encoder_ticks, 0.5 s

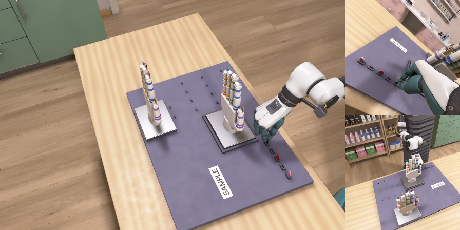R joints 10 19 93 12 -67 12, 502 -357 893, 0 0 -100, 99 -17 0, 0, tips 15 40 125, 16 55 126, 7 43 75, -10 40 66, -22 39 60. Torso joints 451. Base. Camera 1007 100 1783, -26 -60 -76, -87 49 -9
2165,2259,3109,2180,1286,2179,0,15,40,125,16,55,126,7,43,75,-10,40,66,-22,39,60,451,0,0,2048

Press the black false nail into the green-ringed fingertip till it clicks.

2182,2284,3195,2193,1190,2208,0,17,60,116,20,35,116,7,43,69,-10,40,61,-20,39,56,451,0,0,2048
